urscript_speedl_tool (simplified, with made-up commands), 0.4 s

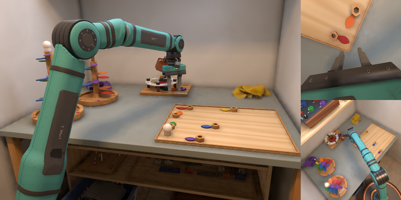R 109 343 1213, 0 100 -5, -94 -1 -33, 42. Base. Camera 456, -1 31 95, 100 4 0

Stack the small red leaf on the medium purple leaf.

speedl(in_tool([0.098, -0.091, 0.096, 0.01, -0.06, -0.52]), a=5)
rq_move(158)
set_base([0.000, 0.000, 0.000])
